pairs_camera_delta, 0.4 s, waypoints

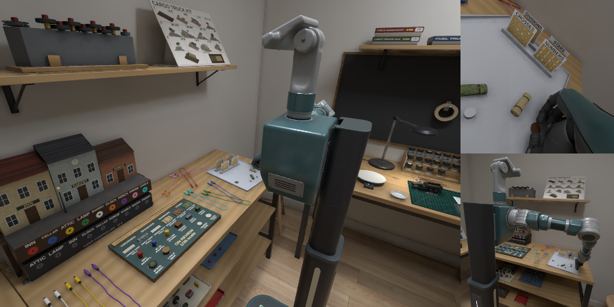R 183 106 1454, -3 91 41, -86 -23 46, 5, tips 18 32 107, 18 60 108, 6 44 67, -10 40 59, -21 40 54. Base. Camera 680, 2 -91 -40

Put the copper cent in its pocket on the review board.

position x=+1 y=-16 z=-8 rotation rx=-0.1 ry=+0.0 rz=-0.1 grip=-5 thumb thumb_x=+0 thumb_y=+3 thumb_z=-2 index index_x=+0 index_y=-4 index_z=-2 middle middle_x=+0 middle_y=+1 middle_z=-3 ring ring_x=+0 ring_y=+2 ring_z=-2 little little_x=+0 little_y=+1 little_z=-2 | base forward=+0 left=+0 turn_left=+0.0
